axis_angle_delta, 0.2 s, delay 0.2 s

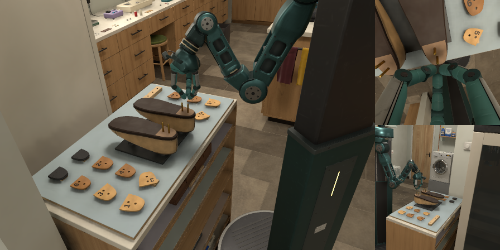R 236 300 184, -1 0 -100, -6 -100 0, 6, tips 0 -11 153, 10 6 152, -9 5 152. Base. Camera -594 615 664, 77 -29 -57, -38 -92 -5

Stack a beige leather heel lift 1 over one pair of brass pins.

position: 0.0 0.0 0.5; rotation: -0.88 0.43 -0.19 0.1; gripper: 5.8; thumb: 0.0 -2.7 0.0; index: 2.3 1.4 0.1; middle: -2.3 1.4 0.0
